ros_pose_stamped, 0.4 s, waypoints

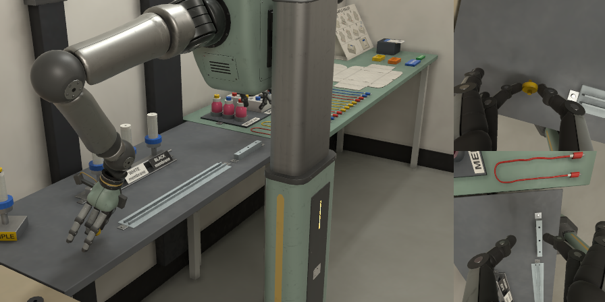R 312 -476 155, -2 0 -100, -100 0 2, 45, tips 0 -32 145, 23 102 129, 0 31 147, -23 102 129. L 286 369 47, 35 11 -93, 19 -98 -4, 23, tips 0 22 144, 23 -81 144, 0 -19 146, -23 -79 145. Base. Camera -738 1305 806, 51 -77 -38, -84 -55 -1
right_pose: {position: {x: 0.3122, y: -0.4756, z: 0.1547}, orientation: {x: 0.707, y: -0.707, z: -0.008, w: 0.007}}
right_gripper: {position: 0.0448}
right_thumb: {thumb_x: 0.0000, thumb_y: -0.0319, thumb_z: 0.1449}
right_index: {index_x: 0.0230, index_y: 0.1023, index_z: 0.1291}
right_middle: {middle_x: 0.0000, middle_y: 0.0306, middle_z: 0.1466}
right_ring: {ring_x: -0.0230, ring_y: 0.1025, ring_z: 0.1289}
left_pose: {position: {x: 0.2863, y: 0.3691, z: 0.0470}, orientation: {x: -0.978, y: -0.092, z: -0.181, w: 0.037}}
left_gripper: {position: 0.0229}
left_thumb: {thumb_x: 0.0000, thumb_y: 0.0219, thumb_z: 0.1445}
left_index: {index_x: 0.0230, index_y: -0.0807, index_z: 0.1439}
left_middle: {middle_x: 0.0000, middle_y: -0.0188, middle_z: 0.1460}
left_ring: {ring_x: -0.0230, ring_y: -0.0787, ring_z: 0.1449}
base: {forward: 0.0000, left: 0.0000, turn_left: 0.000}

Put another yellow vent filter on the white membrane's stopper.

right_pose: {position: {x: 0.3124, y: -0.4756, z: 0.1546}, orientation: {x: 0.707, y: -0.707, z: -0.008, w: 0.007}}
right_gripper: {position: 0.0447}
right_thumb: {thumb_x: 0.0000, thumb_y: -0.0313, thumb_z: 0.1448}
right_index: {index_x: 0.0230, index_y: 0.1024, index_z: 0.1291}
right_middle: {middle_x: 0.0000, middle_y: 0.0307, middle_z: 0.1465}
right_ring: {ring_x: -0.0230, ring_y: 0.1023, ring_z: 0.1291}
left_pose: {position: {x: 0.2873, y: 0.3670, z: 0.0512}, orientation: {x: -0.978, y: -0.106, z: -0.173, w: 0.037}}
left_gripper: {position: 0.0084}
left_thumb: {thumb_x: 0.0000, thumb_y: 0.0139, thumb_z: 0.1423}
left_index: {index_x: 0.0230, index_y: -0.0782, index_z: 0.1452}
left_middle: {middle_x: 0.0000, middle_y: -0.0069, middle_z: 0.1421}
left_ring: {ring_x: -0.0230, ring_y: -0.0777, ring_z: 0.1456}
base: {forward: 0.0001, left: 0.0000, turn_left: 0.000}
